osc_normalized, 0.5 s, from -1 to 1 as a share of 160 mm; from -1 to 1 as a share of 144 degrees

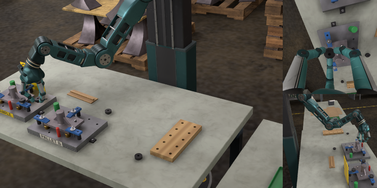R 548 -261 168, -1 0 -100, -75 66 1, 26, tips 0 -22 151, 18 10 151, -18 11 151. Base. Camera 1514 1020 1080, -68 -51 -52, -56 82 -8

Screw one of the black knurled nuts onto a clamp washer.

[0.009, -0.019, 0.000, 0.000, 0.000, 0.000, 0.85, 0.000, 0.000, 0.000, 0.000, 0.000, 0.000, 0.000, 0.000, 0.000, 0.000, 0.000, 0.000]
